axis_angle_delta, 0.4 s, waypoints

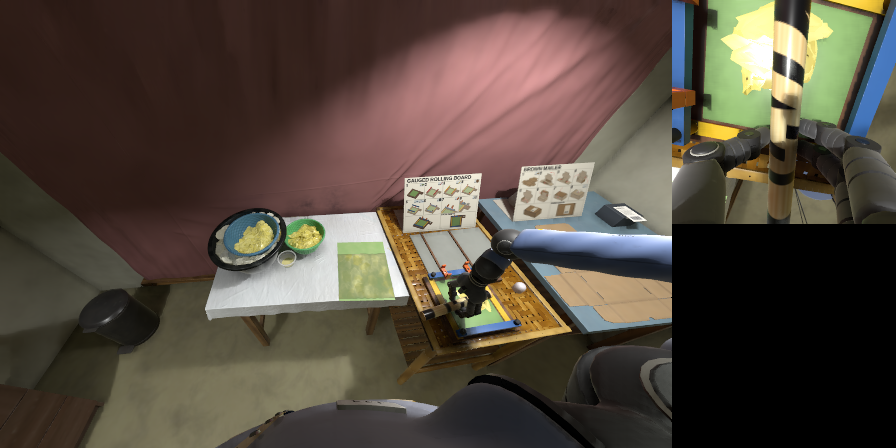R 450 -558 71, 0 0 -100, -99 -14 0, 31, tips 0 -27 176, 15 26 177, -15 26 178. Base. Camera 134 -23 936, 69 -10 -72, -16 -99 -1

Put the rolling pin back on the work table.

position: 0.4 0.0 5.9; rotation: 0.02 0.96 -0.27 0.1; gripper: 1.6; thumb: 0.0 1.5 -0.5; index: 0.0 -1.1 -0.3; middle: 0.0 -1.2 -0.4
base: 0.0 0.0 -0.1
